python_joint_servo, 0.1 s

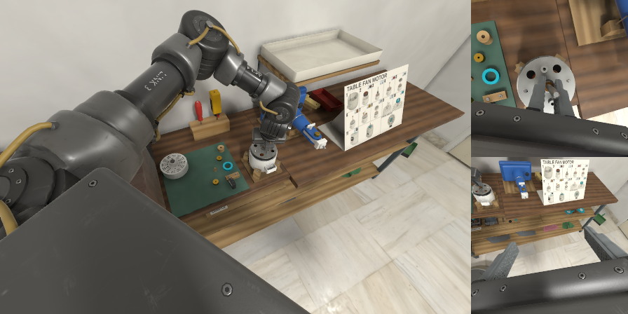R joints 6 82 29 139 -66 2 -93, 450 -379 440, 72 42 -56, 66 -66 35, 110. L joints 96 16 -124 93 -65 -20 19, 609 222 152, 38 23 -90, 53 -85 0, 14. Torso joints 829. Base. Head 33 52. Camera 114 41 718, 52 34 -79, 54 -84 0
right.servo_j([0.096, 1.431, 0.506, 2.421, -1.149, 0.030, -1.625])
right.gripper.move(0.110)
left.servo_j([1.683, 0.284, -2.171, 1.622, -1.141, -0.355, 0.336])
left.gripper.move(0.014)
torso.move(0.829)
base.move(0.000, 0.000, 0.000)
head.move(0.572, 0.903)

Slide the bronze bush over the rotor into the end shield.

right.servo_j([0.096, 1.432, 0.504, 2.420, -1.147, 0.030, -1.625])
left.servo_j([1.677, 0.285, -2.174, 1.618, -1.136, -0.360, 0.332])
left.gripper.move(0.009)
